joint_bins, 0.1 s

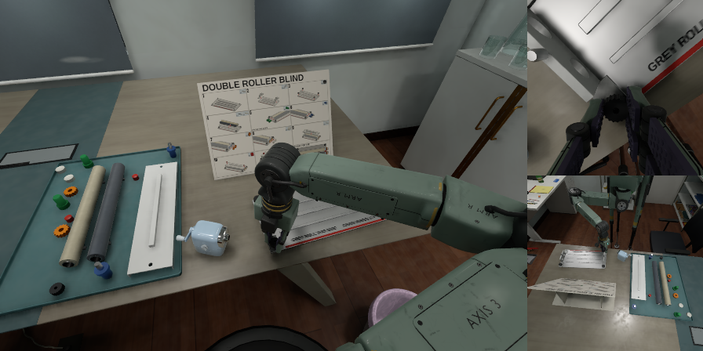R joints 69 98 -93 134 -86 82 88, 573 -14 790, 0 0 -100, -40 -92 0, 22. Torso joints 612. Base. Head 2 45. Camera 237 3 1345, 71 2 -70, 3 -100 0

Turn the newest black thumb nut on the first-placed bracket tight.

128 126 129 128 127 130 93 78 127 128 128 128 128 128
